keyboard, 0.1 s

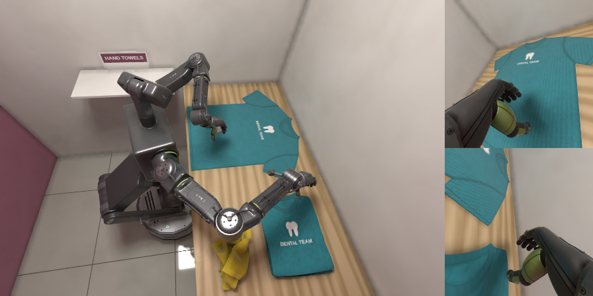R 437 879 389, 36 89 -27, 60 0 80, 60, tips 15 10 124, 21 84 125, 4 85 125, -12 85 122, -27 87 109. L 44 873 681, 8 99 -7, -66 0 -75, 60, tips 15 -9 124, 21 -84 126, 4 -84 125, -12 -85 122, -27 -87 109. Base. Camera 1020, 6 82 57, 100 -7 0

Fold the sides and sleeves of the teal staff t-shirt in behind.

B 4 4 3.5
